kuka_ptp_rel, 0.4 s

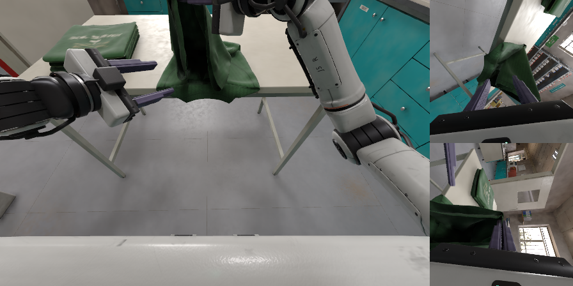R joints 64 14 -39 99 -135 55 -62, 621 73 1031, 67 72 -15, 29 -6 95, 3. L joints 87 72 -87 141 -147 44 22, 502 139 894, 81 -46 -37, 58 52 62, 64. Torso joints 166. Base. Head 0 55. Camera 142 0 1124, 57 0 -82, 0 -100 0

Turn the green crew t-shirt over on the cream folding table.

R: PTP_REL {A1 0.09, A2 -0.03, A3 0.02, A4 -0.07, A5 0.04, A6 0.03, A7 0.00}
R: GRIP(0.0)
L: PTP_REL {A1 -1.19, A2 -6.76, A3 4.14, A4 0.37, A5 0.80, A6 10.24, A7 15.95}
L: GRIP(66.8)
